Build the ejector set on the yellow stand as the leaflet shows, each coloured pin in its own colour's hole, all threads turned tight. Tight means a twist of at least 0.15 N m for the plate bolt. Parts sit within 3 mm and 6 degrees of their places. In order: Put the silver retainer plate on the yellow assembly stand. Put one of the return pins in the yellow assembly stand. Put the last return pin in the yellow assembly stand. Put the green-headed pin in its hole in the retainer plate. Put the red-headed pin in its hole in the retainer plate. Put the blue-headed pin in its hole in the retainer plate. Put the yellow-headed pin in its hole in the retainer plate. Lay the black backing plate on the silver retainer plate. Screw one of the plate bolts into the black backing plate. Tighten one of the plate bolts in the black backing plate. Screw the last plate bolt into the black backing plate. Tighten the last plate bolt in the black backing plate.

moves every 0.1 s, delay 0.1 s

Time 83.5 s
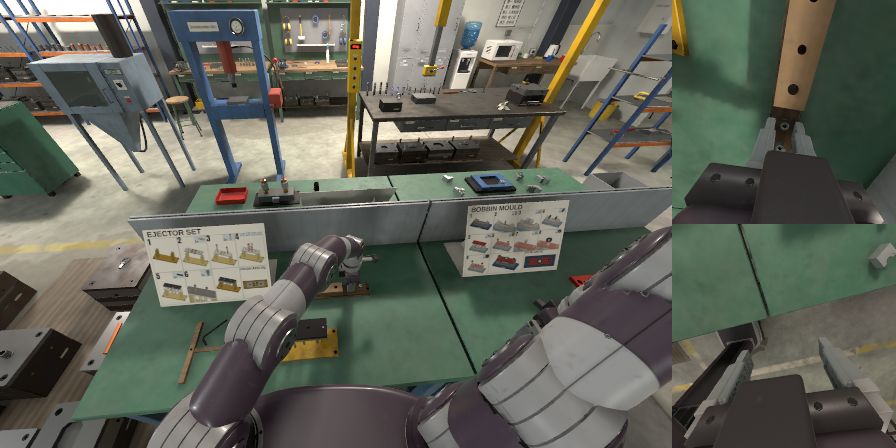C544 R623652305499600499600501502094e580546280 L512704377500600499491501600026e488605327

hold
L499500499
hold
hold
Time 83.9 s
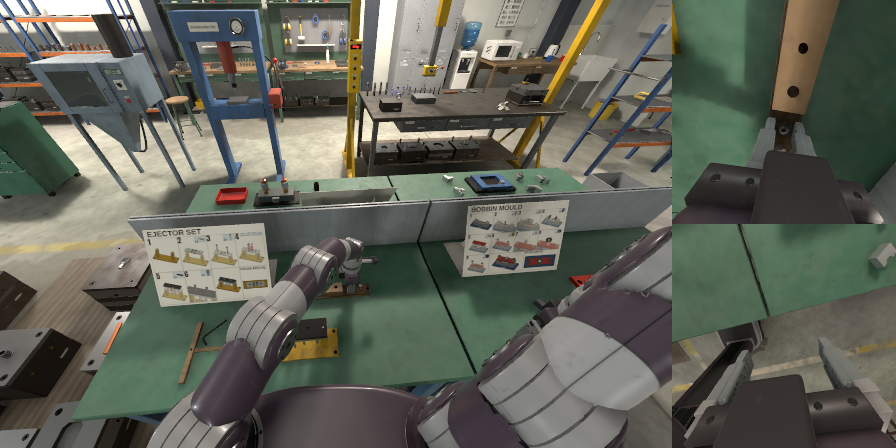C544 R623652305499600499600501502094e580546280 L512706377500600500491500600026e488607327

hold
L499499499500500500474
hold
hold
hold
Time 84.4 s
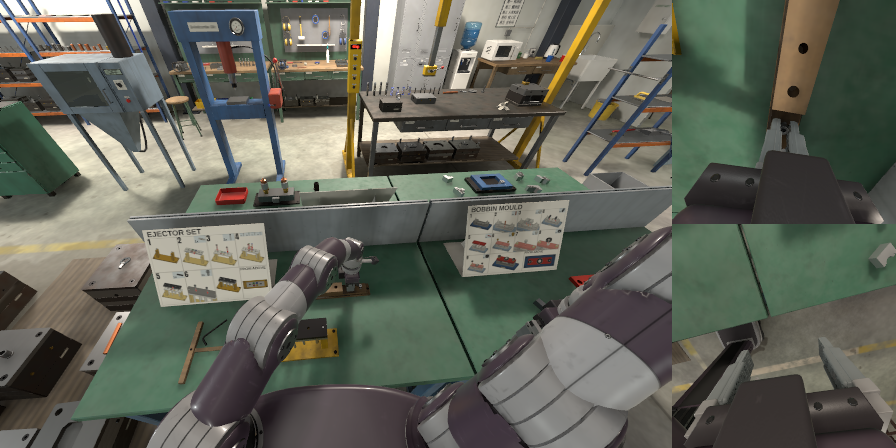C544 R623652305499600499600501502094e580546280 L512706377500600500491500600011e488607327

L499496499
L499490499
L499481498
L499469498
L496460495500498500500
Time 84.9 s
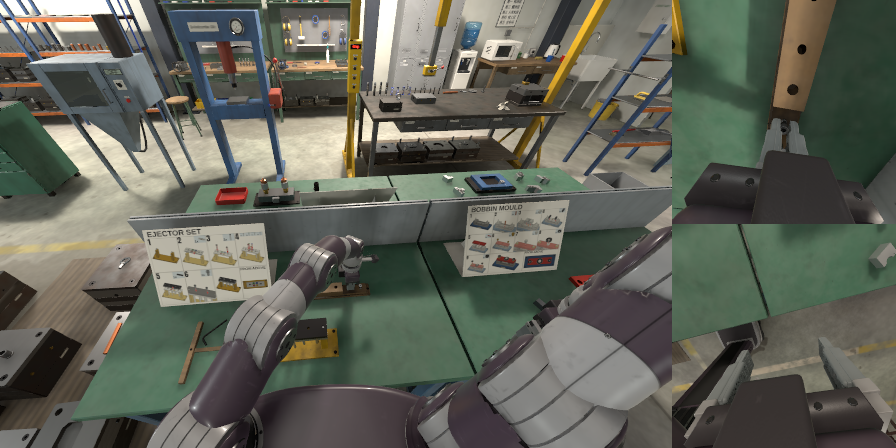C544 R623652305499600499600501502094e580546280 L512703377500600500491500600011e488604327

L493455491500496500500
L488457482499493500500
L482464474499489501500
L476473466499486501500
